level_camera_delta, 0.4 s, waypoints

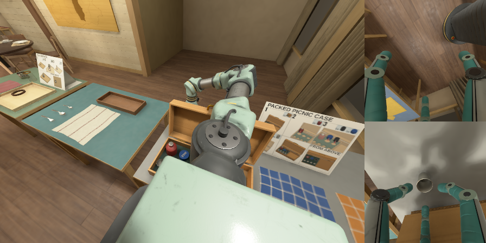R 56 588 588, 0 99 -14, 48 -12 -87, 60, tips 0 -38 146, 33 19 146, -33 19 146. L -328 284 -591, 0 100 0, 39 0 92, 142, tips 0 82 147, 71 -41 147, -71 -41 147. Base. Head -67 46. Camera 1481, 0 72 70, 100 0 0

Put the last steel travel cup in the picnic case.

R503548500500500500499t500500500i500500500m500500500 L500501500500500500500 B500500500 E501500
